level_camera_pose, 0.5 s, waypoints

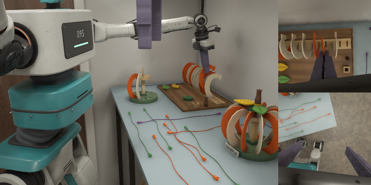R 24 55 547, 0 100 0, -21 0 -98, 128. L 340 299 1287, 19 98 7, 32 0 -95, 3. Base. Camera 459, -1 30 95, 100 2 0
R506514387500600500479500402128 L585575572519598507532500405003 B500500500

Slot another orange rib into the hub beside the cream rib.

L555573568510599511577499436000
